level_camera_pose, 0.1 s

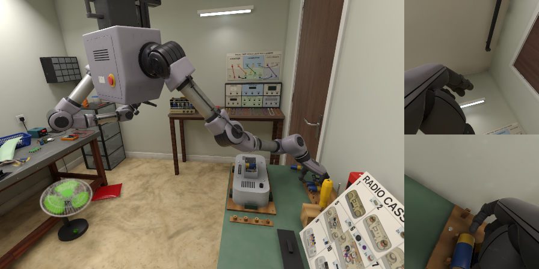R 488 559 790, 0 100 0, 95 0 -32, 38, tips 15 10 116, 24 82 116, 5 43 74, -11 40 66, -27 37 59. L -304 209 1267, 75 16 64, -8 98 -16, 96, tips 15 12 123, 26 -105 124, 5 -106 125, -16 -106 122, -40 -102 103. Base. Camera 590, -1 35 94, 100 4 0
R622640448500600500595500468038t500500500i500500500m500500500r500500500l500500500 L424552567575516564492598484096t500500500i500500500m500500500r500500500l500500500 B500500500

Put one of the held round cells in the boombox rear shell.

R622641448500600500595500468038
